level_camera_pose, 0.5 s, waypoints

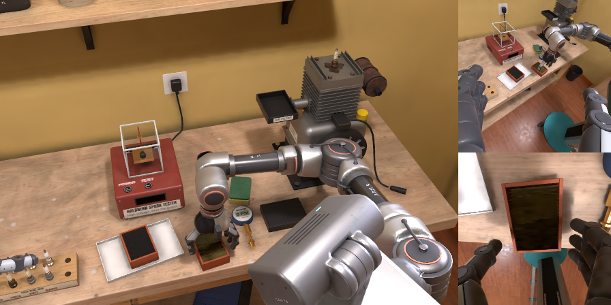R -59 1066 792, -4 100 3, 93 3 37, 91, tips 0 -54 145, 23 54 147, 0 54 147, -23 54 147. L -392 648 477, 48 48 73, 87 -16 -46, 126, tips 0 76 145, 23 -74 147, 0 -74 147, -23 -74 147. Base. Camera 2012, -1 68 74, 100 1 0
R485767448496600503593503537091t500500500i500500500m500500500r500500500 L402662369548548573587484454126t500500500i500500500m500500500r500500500 B500500500

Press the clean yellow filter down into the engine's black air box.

R485773448500600500593500537094t500498500i500501500m500501499r500501499
